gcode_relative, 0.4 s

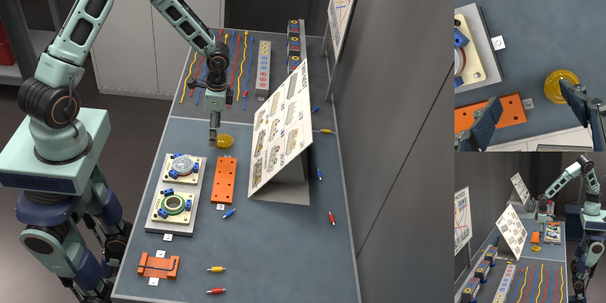R 412 247 98, -1 -1 -100, 1 100 -1, 87. Base. Camera 506 -760 1001, -3 71 -70, 99 9 4

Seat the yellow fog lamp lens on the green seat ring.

G91 G1 X28.4 Y47.0 Z-34.3 A-0.3 B0.0 C-0.1 S87.0
